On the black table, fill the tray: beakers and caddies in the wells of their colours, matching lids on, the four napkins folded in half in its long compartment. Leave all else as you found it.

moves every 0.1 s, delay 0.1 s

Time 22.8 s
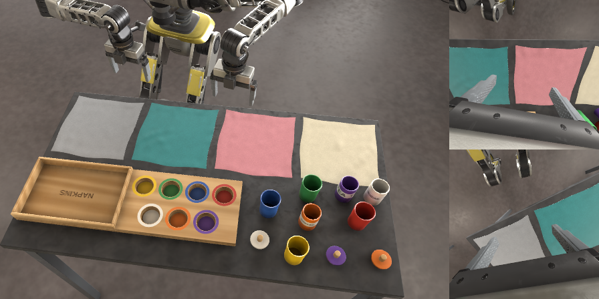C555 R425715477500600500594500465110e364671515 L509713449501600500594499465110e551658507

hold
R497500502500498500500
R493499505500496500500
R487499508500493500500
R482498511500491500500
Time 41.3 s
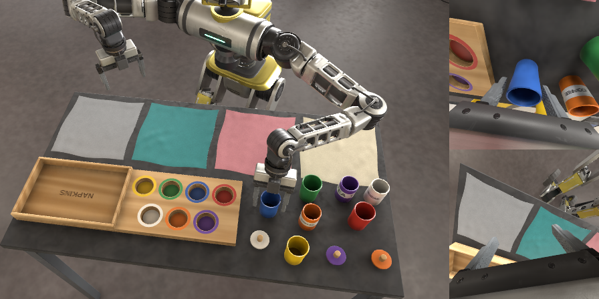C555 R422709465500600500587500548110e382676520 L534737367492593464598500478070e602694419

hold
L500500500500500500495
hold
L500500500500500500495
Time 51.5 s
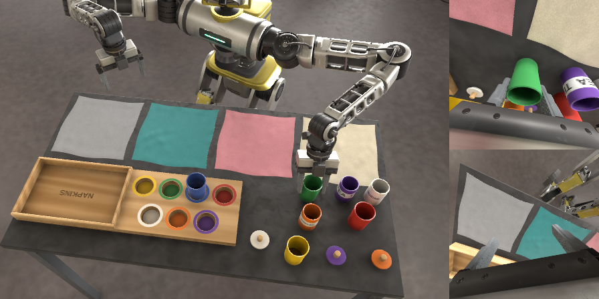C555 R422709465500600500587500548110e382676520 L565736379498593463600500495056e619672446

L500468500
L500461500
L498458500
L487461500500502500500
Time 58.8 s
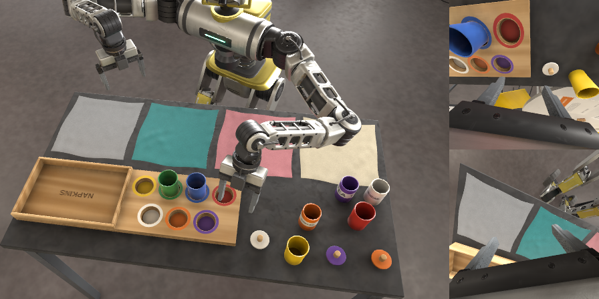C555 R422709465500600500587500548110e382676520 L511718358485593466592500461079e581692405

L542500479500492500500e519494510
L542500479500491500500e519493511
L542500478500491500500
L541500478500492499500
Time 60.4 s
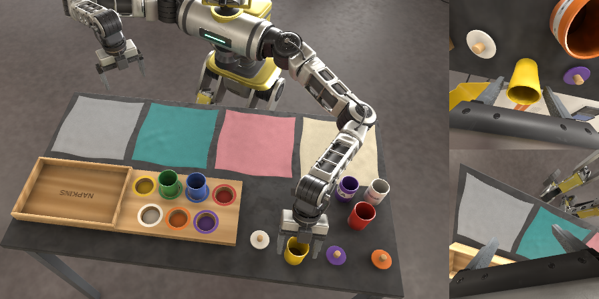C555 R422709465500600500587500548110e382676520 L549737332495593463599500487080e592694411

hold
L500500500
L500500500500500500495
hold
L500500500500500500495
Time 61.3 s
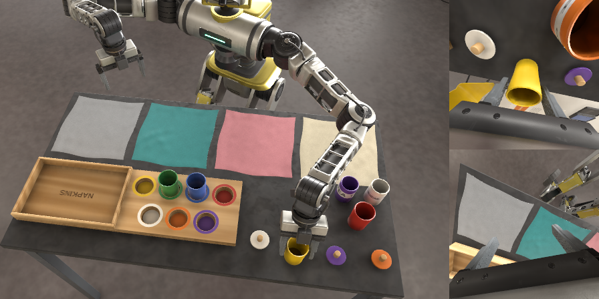C555 R422709465500600500587500548110e382676520 L549737332495593463599500487065e592694411

hold
L500500500500500500495
hold
L500500500500500500495
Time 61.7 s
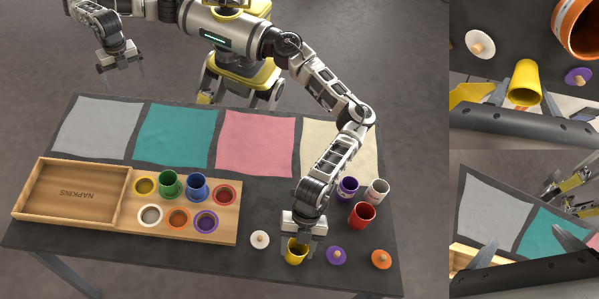C555 R422709465500600500587500548110e382676520 L549737332495593463599500487057e592694411

hold
L500500500500500500495
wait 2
L500492500
L500483500
L499473500
L499467500
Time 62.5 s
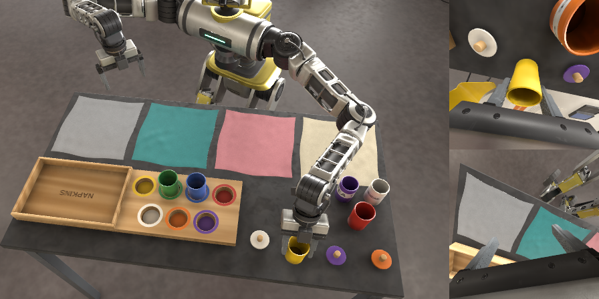C555 R422709465500600500587500548110e382676520 L549734332495593463599500487057e592694411

L500460500
L497456501e493485494
L486461506500502499500
L473471512500504499500
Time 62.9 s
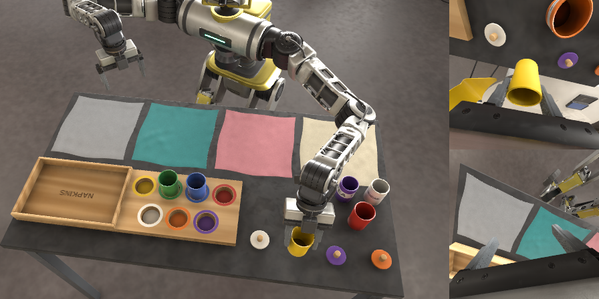C555 R422709465500600500587500548110e382676520 L548715332495593463599500486057e589688408

L463485517500506500500
L458494520500507500500
L456499521500507500500
L456500520500507500500
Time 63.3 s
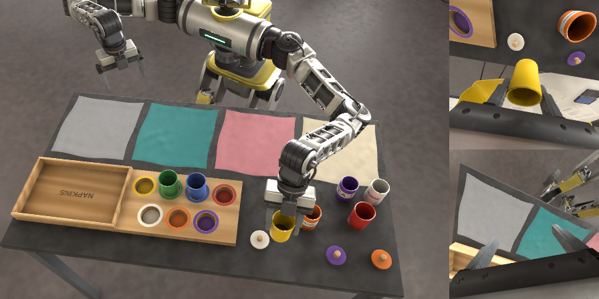C555 R422709465500600500587500548110e382676520 L534709339492593463598500479057e585687406

L456501520501507501500
L456501520501507501500
L456500521500507500500e480498492
L456500521500507500500
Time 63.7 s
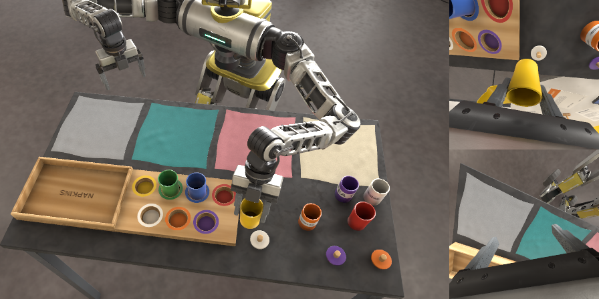C555 R422709465500600500587500548110e382676520 L515709348488593465595500469057e577688402

L456500520500507500500
L456501520500507500500
L456500521500507500500
L456499521500507500500
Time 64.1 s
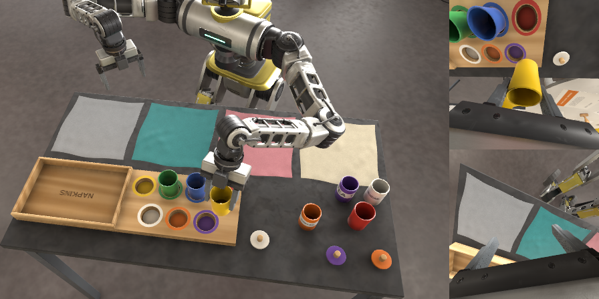C555 R422709465500600500587500548110e382676520 L494710358485593466591500458057e562688399

L457500520500507500500
L457500520500507501500
L456500521500507501500
L456500521500507500500e467496501
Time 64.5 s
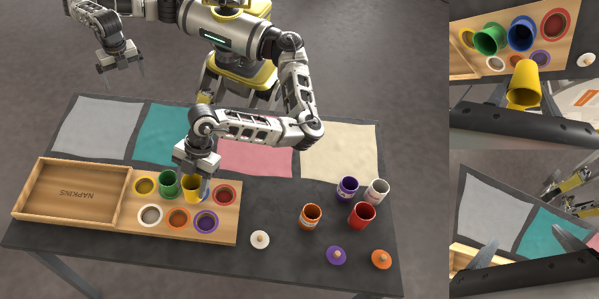C555 R422709465500600500587500548110e382676520 L477709366482593468586500450057e552688398

L456500521500507500500e464493502
L457500521500507500500
L457500520500507500500
L457499520500507501500
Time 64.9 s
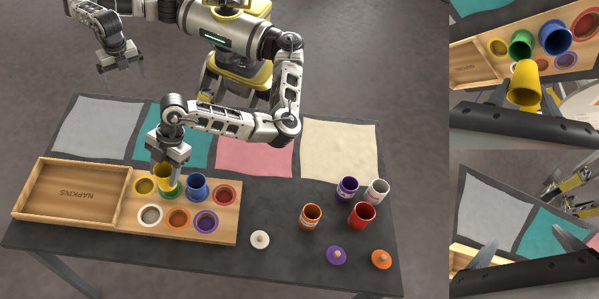C555 R422709464500600500588500548110e382676520 L456710377478593470580499440057e532686400

L461503519500507501500
L468507515500506500500
L478513510
L487519506
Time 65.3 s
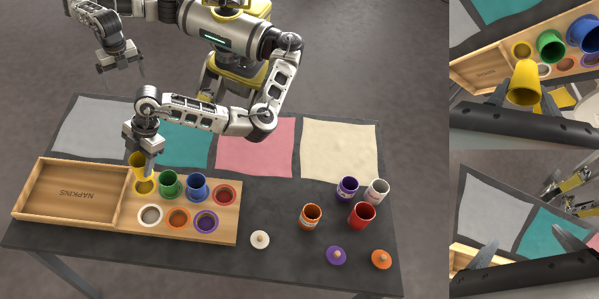C555 R422709465500600500587500548110e382676520 L442711384476593472575500433057e522685403

L494523503500501501500
L498524501
L501525500e505509498
L501524500e504509499
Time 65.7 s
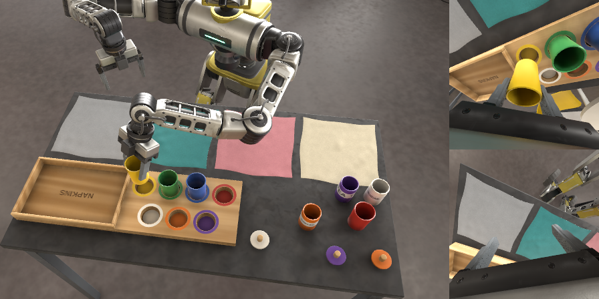C555 R422709465500600500587500548110e382676520 L438720385475593473573500432057e521690404

L500519500
L500514500
L501507500
hold
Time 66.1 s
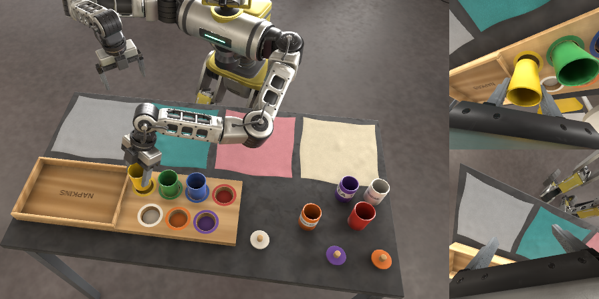C555 R422709465500600500587500548110e382676520 L438729385475593473573500432057e522695404

hold
hold
L500504500
L501508500499499500500
L501510500
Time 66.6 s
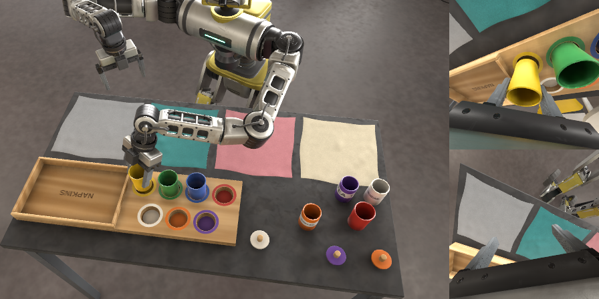C555 R422709465500600500587500548110e382676520 L438730385475593473573500432057e522695404

L501509500500500500500
L500509500
L500508500
L500505500
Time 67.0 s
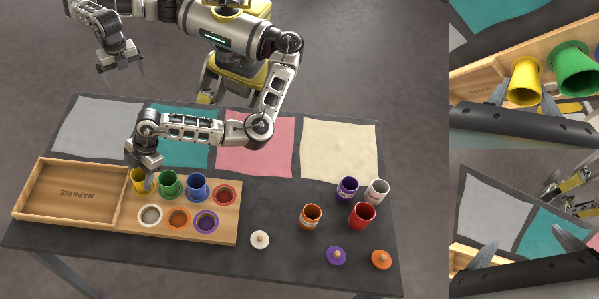C555 R422709465500600500587500548110e382676520 L439734385475593472574500433057e523697404

hold
hold
L500500500500500500517
hold
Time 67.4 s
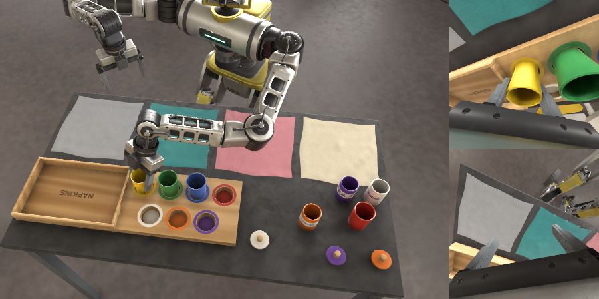C555 R422709465500600500587500548110e382676520 L439735385475593472574500433068e523698404

hold
hold
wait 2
L501492501
L502484502
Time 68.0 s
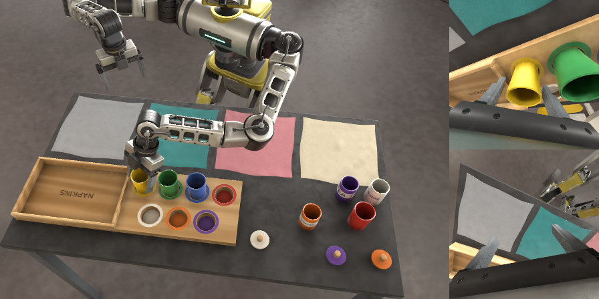C555 R422709465500600500587500548110e382676520 L439735385475593472574500433074e523698404

L504474504
L508469505
L519469503500498500500
L532475499500495500500
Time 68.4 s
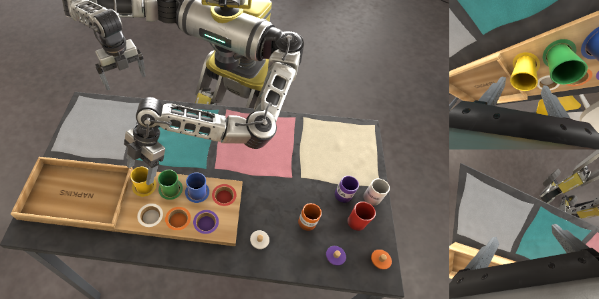C555 R422709465500600500587500548110e382676520 L442723387475593472574500433074e524693403

L542485495500493500500e533496491
L547496494500493499503e539500492
L549501493501492499500e541503494
L549501492501492500500e543503496
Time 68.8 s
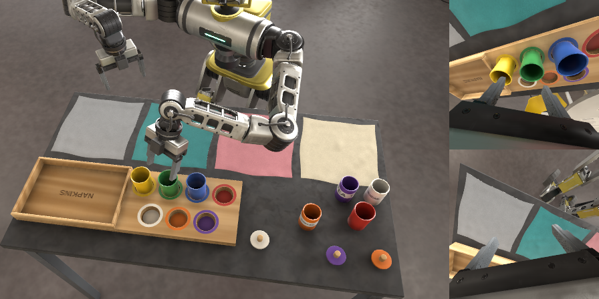C555 R422709465500600500587500548110e382675520 L460718385478593469580499440077e537692399

L548501492500492500500
L548500492500492500500
L549500493501492499500
L549501493501493499500
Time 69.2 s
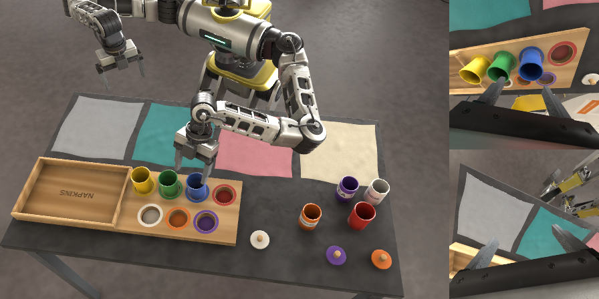C555 R422709465500600500587500548110e382676520 L481718381481593467587500451077e556693398

L548501493500493500500
L548500492500492500500
L548500492500492499500
L548500493500492499500e541492518
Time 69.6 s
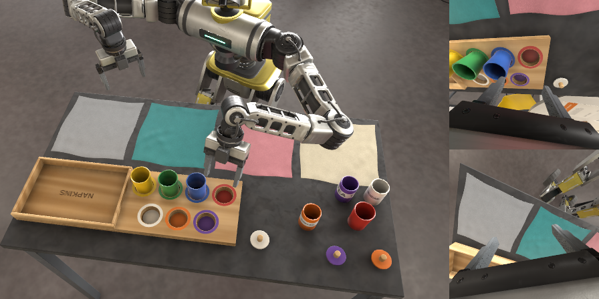C555 R422709465500600500587500548110e382676520 L504718377486593465593500462077e579693404

L549500493500492500500
L549500493500492500503
L548500492500492499500
L548500492501492500500
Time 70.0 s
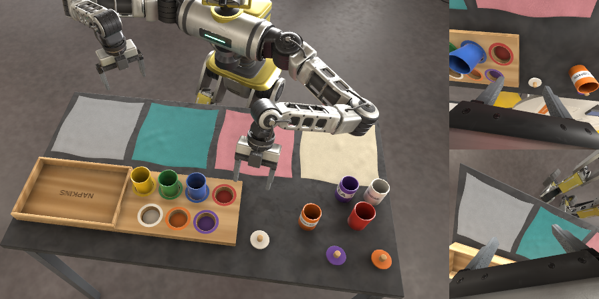C555 R422709465500600500587500548110e382676520 L523718375489592463596500472080e593690411

L549500493501493500500
L549500493500493500500
L548500493500492500500
L548500493500492500500
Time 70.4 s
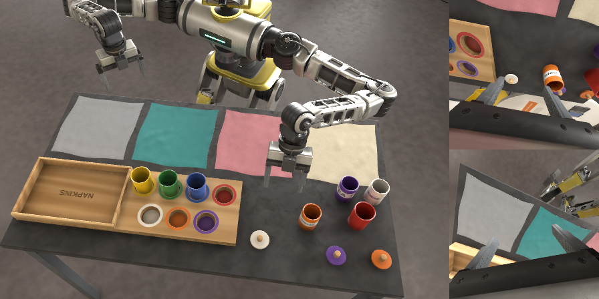C555 R422709465500600500587500548110e382676520 L544718371493593463598500483080e607686424

L548499493500492499500
L549499492500492499500
L548500493500492500500
L549500493500492500500
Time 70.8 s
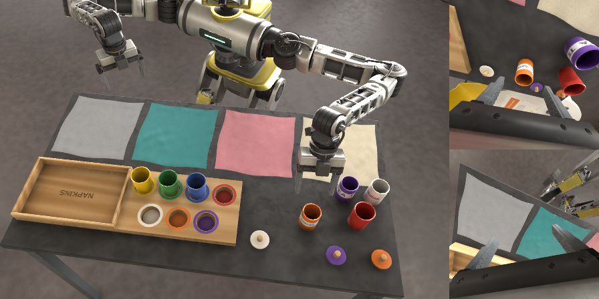C555 R422709465500600500587500548110e382676520 L567718367499593463600500496080e617679439

L549500493500492500500
L548501493500492500503
L545502493500493500500e505498514
L541503493499493499500
